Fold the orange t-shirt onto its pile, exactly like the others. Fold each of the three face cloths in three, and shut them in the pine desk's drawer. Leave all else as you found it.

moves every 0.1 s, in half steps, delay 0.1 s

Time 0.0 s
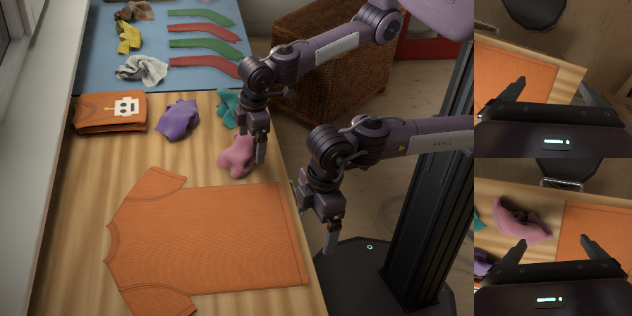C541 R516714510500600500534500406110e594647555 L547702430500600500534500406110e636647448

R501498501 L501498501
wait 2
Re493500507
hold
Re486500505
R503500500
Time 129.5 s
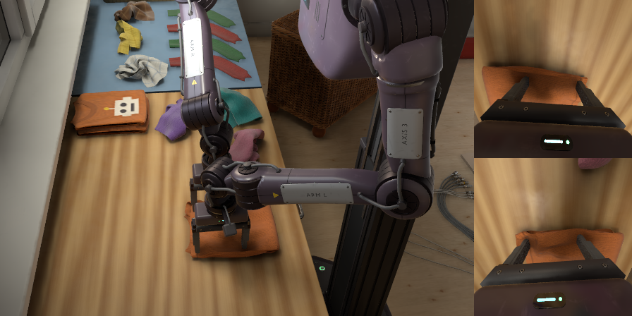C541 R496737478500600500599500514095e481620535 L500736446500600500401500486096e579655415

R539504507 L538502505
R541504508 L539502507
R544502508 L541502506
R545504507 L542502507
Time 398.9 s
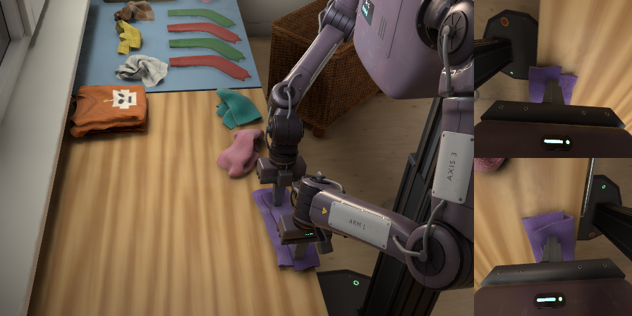C541 R534738483497599490598505518000e574648560 L543737441494600508402496481000e581644368

R533508515501504499500 L522502509500506500500
R525506512501504499500 L515504508500504500500
R515508508
R510508505
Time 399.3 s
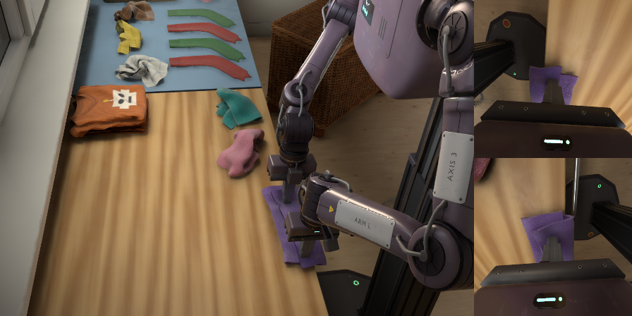C541 R540738486497599490599505514000e576646564 L547737443494600508401495485000e581644367

hold
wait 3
R510506505
R513506505
R515508505
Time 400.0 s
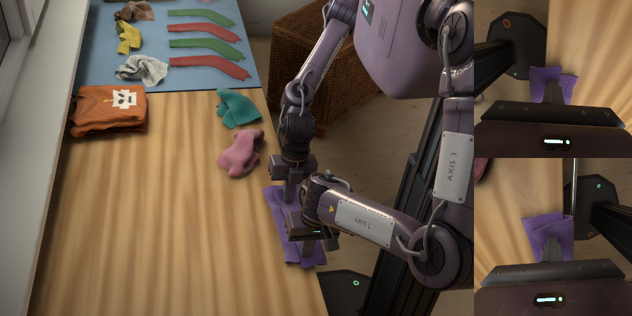C541 R540738486497599490599504514000e576646564 L547737443494600508401495485000e581644367

R514506503
R511506503
hold
hold
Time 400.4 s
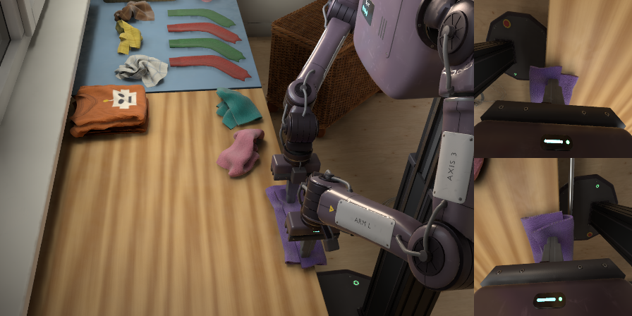C541 R542738486497600491599504514000e576645565 L547737443494600508401495485000e581644367

R507490504 L503486500
R507476504 L503472500
R503470503 L500468500
R501468501500500500510 L500468500500500500510
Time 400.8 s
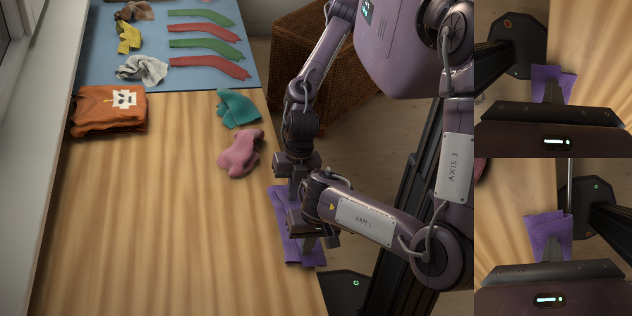C541 R543734487497600491599504514000e578644566 L547734443494600508401496485000e582643367

R499470501498500510509 L499470499503502509509
R497472506498500518515 L497472500506502519515
R494474514498500521500 L497474500508502523500
R492476521496500523513 L499476499509504524523
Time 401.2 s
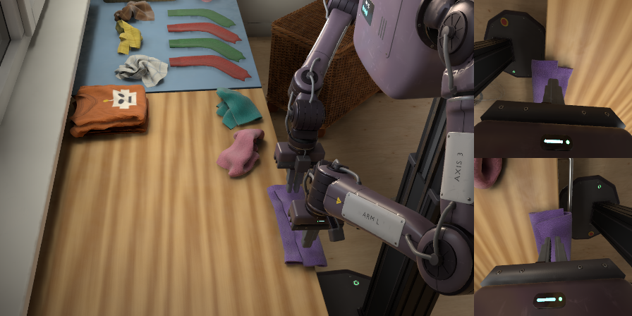C541 R542728487491599490598511514010e575641571 L547728443488599510402489486000e583640362

R489476529496500523500 L496476496509504524500
R486478535496500523517 L495478494509502524515
R483480538496500523500 L493480496508502526500
R483482538497500520500 L493482496506502524500
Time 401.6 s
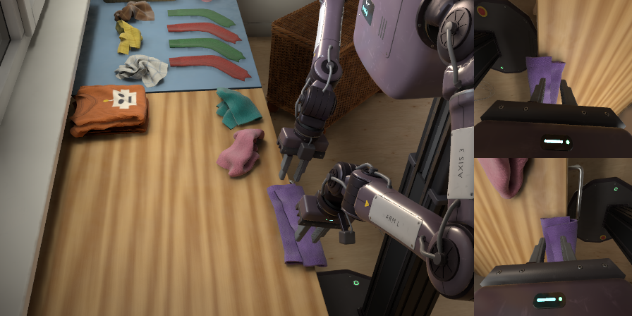C541 R539723493475596488595527514030e567631580 L546723442471594517404473487030e582632354

R491490525498500513500 L496490496505500514500
R497498508 L499496499
hold
hold
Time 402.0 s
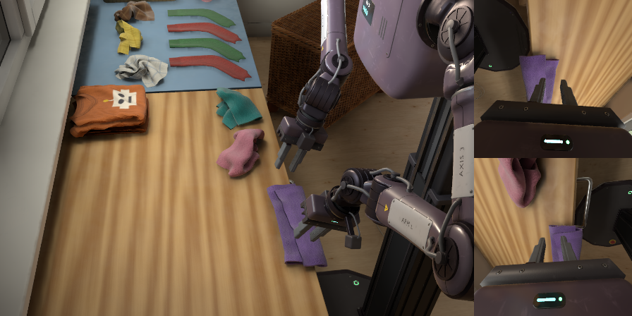C541 R537721498466593486592536514030e566627583 L545720442461590521408463487030e582630353

hold
hold
hold
R503500497 L503500497
hold
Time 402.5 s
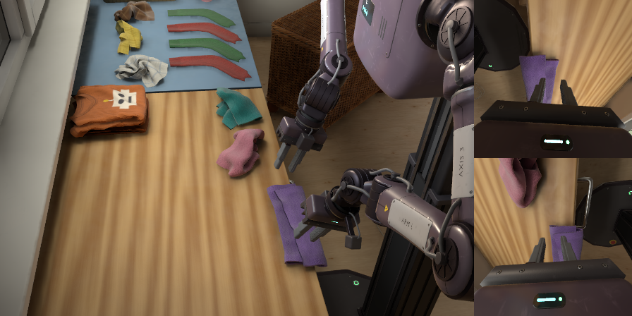C541 R537721498466593486592536513030e566627583 L545720442461590521408463487030e582630353

hold
hold
B496499500
B485498500
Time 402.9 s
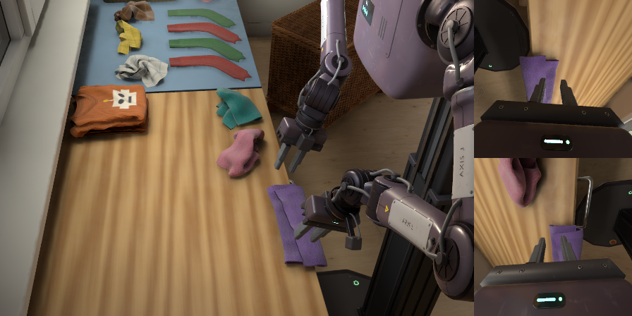C541 R537721498466593486592536513030e566627583 L545720441461590521408464487030e582629353

L504498502499500501500 B470496500
B457493500
R514496503500500503500 B449492500
R508498503 B446492500
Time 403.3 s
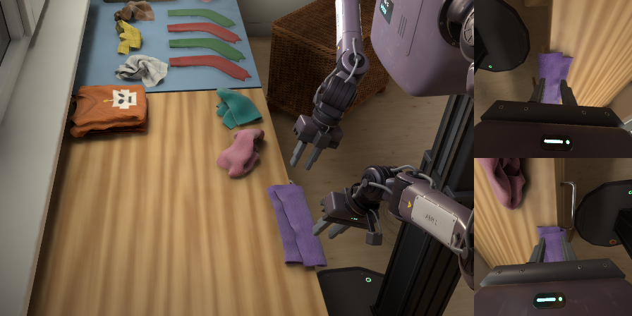C541 R551721502466593486592536513030e577627586 L559720445461590520408463487030e593630356

B450492499
B459493500
B473496500
B489499500
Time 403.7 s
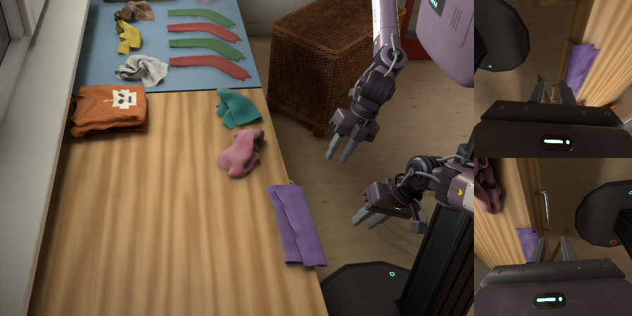C541 R572721509465592486592537513030e598627593 L580720452461590520408463487030e614630363

hold
hold
hold
hold
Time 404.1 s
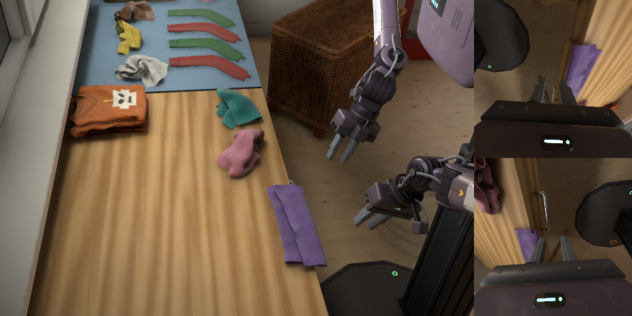C541 R571721508465593486592537513030e601627593 L579721452461590520408463487030e617630363

hold
hold
hold
hold
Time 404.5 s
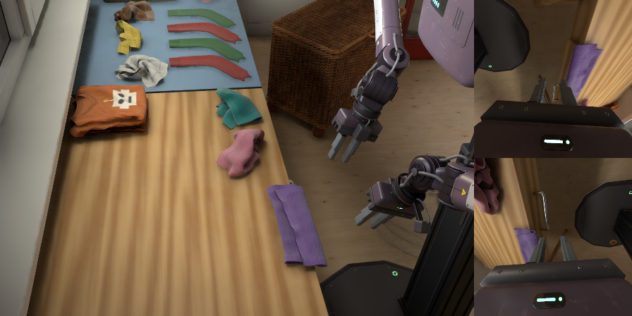C541 R572721509465593486592537513030e601627593 L580720452461590520408463487030e617630363

R465500489500500494495 L479500495497498497496
R433500481498500489491 L461500490493498493491
R421500481498500486500 L452502487492498491500
R424504483500498486492 L452504487490498490493
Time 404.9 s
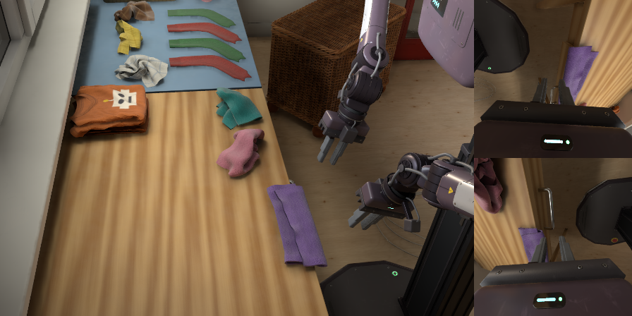C541 R562721506470594485594532513021e599628592 L574720451464592517407466487021e615630364

R427504484499498487500 L456506489490498490500
R434502485498500486495 L461506487492496491496
R442504485499500484500 L465506489493496490500
R447506484499498484497 L466508490492498488497
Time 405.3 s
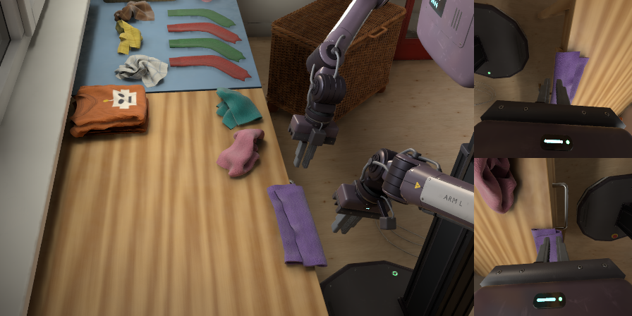C541 R545723502481597484597521513012e594639582 L563722448471595509405472487012e612634368

R451508486498498486500 L469508491490498490500
R455508487499500487500 L472510493492496491500
R464508488499500487500 L477510496492498491500
R472508488499498487492 L482510495490498490492
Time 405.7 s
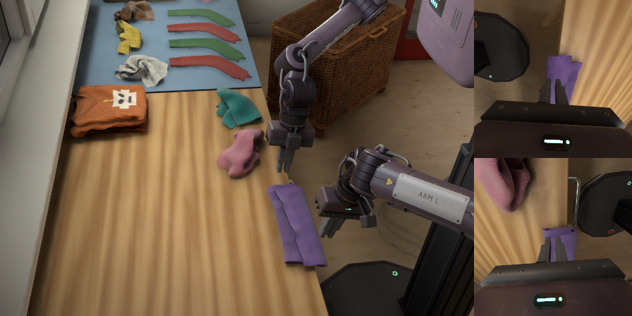C541 R535724499490598483598512513008e588643574 L557724446477597504403478486008e610639373

R479510492499498487500 L486512497492498491500
R485510492499500490500 L490512498495498494500
R489514494500500494500 L490514498494498497500
R492518494 L493516498
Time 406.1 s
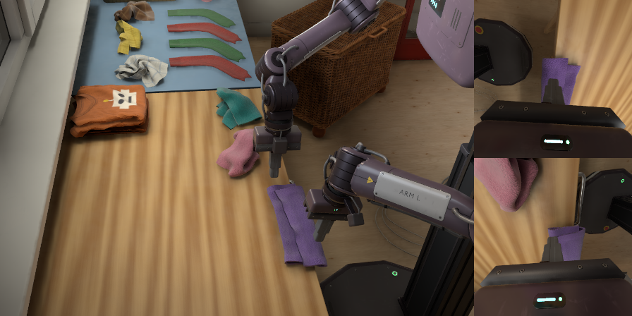C541 R531727497499598482599504514000e582645566 L553727446483598498403483486000e607643380

R493522493 L496518501
R495526494 L496520501
R496528496 L496522501
R497528497 L499524501
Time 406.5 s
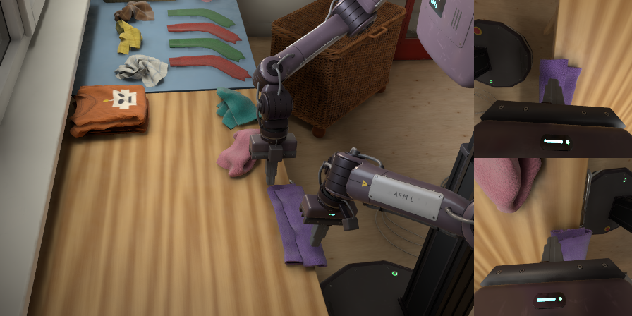C541 R529733496500598482599503514000e580646563 L552731446483599497403483486000e605644382

R501518499 L500516500
R503506500
hold
hold
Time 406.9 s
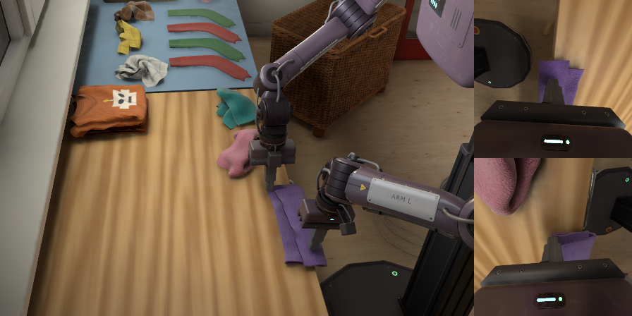C541 R529736496499598482599503514000e580647561 L551734446483599497403483486000e604644382

hold
R500500500
R500502500
R501502499
R501504499
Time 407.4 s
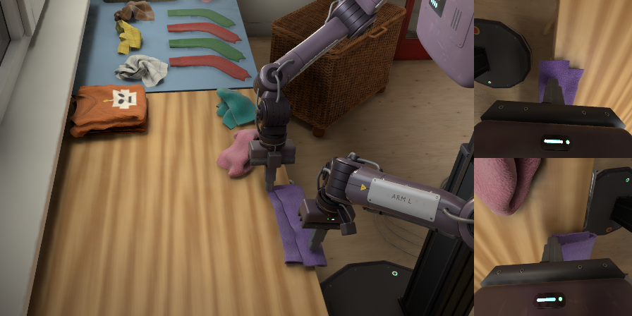C541 R529737496499598482599503514000e580647561 L551734446483599497403483486000e604644382

R501504499
R503504500
R503504500
R503504500
